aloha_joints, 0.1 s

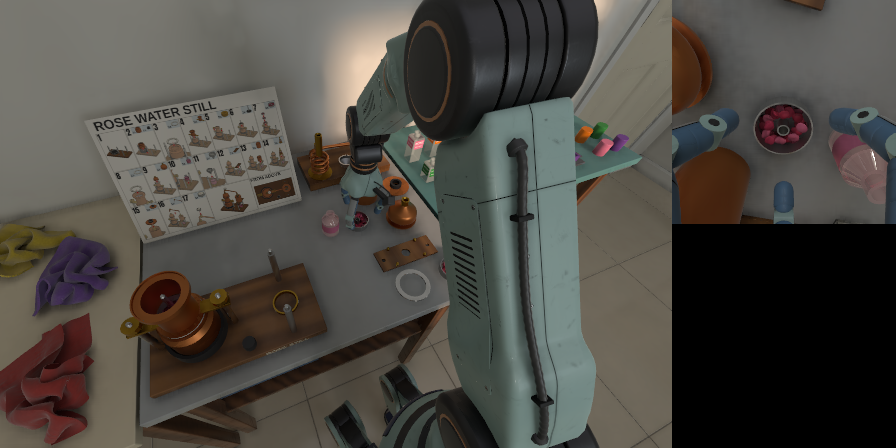R joints 17 22 104 5 44 -85, 442 -143 52, 1 0 -100, 43 90 1, 79, tips 0 -48 147, 41 24 146, -41 23 147. Torso joints 184. Base. Camera 43 170 627, 53 -33 -78, -52 -85 0
[0.305, 0.380, 1.814, 0.090, 0.760, -1.491, 0.56, 0.000, -0.048, 0.147, 0.041, 0.024, 0.146, -0.041, 0.023, 0.147, 0.184, 0.000, 0.000, 0.000]

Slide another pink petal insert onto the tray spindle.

[0.304, 0.412, 1.819, 0.093, 0.723, -1.494, 0.49, 0.000, -0.043, 0.147, 0.037, 0.022, 0.146, -0.037, 0.021, 0.147, 0.184, 0.000, 0.000, 0.000]
